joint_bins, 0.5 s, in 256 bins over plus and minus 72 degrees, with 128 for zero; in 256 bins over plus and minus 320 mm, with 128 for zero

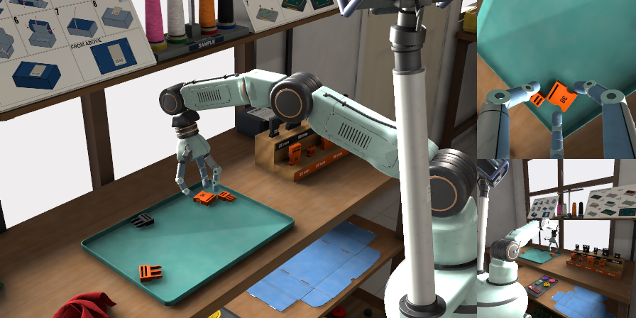R joints -13 54 43 1 92 2, 556 147 49, -34 -1 -94, 92 19 -34, 62, tips 0 -38 147, 34 20 147, -34 21 147. Torso joints 162. Base. Camera -492 1137 879, 61 -65 -46, -73 -68 -1

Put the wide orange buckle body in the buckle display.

127 131 124 124 129 130 110 128 128 128 128 128 128 128 128 128 128 128 128 128
